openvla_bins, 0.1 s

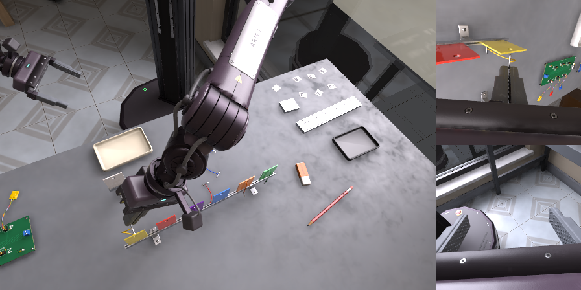R -431 -165 754, 80 33 50, -3 86 -52, 110. L -169 143 506, -58 63 51, -66 0 -75, 1. Camera 1410, 9 -51 -86

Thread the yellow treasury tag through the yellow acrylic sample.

128 128 128 128 128 128 255 129 130 127 128 128 128 7
